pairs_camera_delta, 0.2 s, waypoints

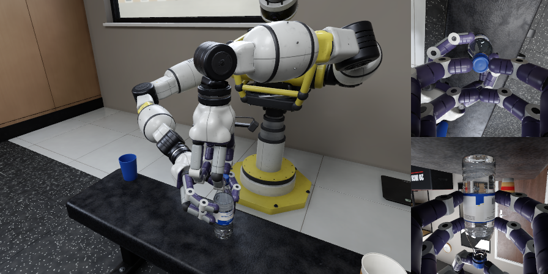R 52 217 781, 56 57 -61, 82 -25 51, 54, tips 30 -40 234, 29 39 234, -29 39 234, -29 -40 234. L 25 124 742, 1 91 42, -28 41 -87, 25, tips 29 27 210, 29 -24 210, -29 -11 206, -29 10 206. Camera 1070, -1 -90 -43

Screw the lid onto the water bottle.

R: position x=+0 y=+0 z=+0 rotation rx=-0.2 ry=-0.1 rz=+0.0 grip=-15 thumb thumb_x=+0 thumb_y=+10 thumb_z=-3 index index_x=+0 index_y=-15 index_z=-4 middle middle_x=+0 middle_y=-14 middle_z=-4 ring ring_x=+0 ring_y=+16 ring_z=-4 | L: position x=+5 y=-2 z=+9 rotation rx=+0.4 ry=+19.1 rz=+9.1 grip=-15 thumb thumb_x=+0 thumb_y=-12 thumb_z=-6 index index_x=+0 index_y=+20 index_z=-10 middle middle_x=+0 middle_y=+8 middle_z=-4 ring ring_x=+0 ring_y=-8 ring_z=-4
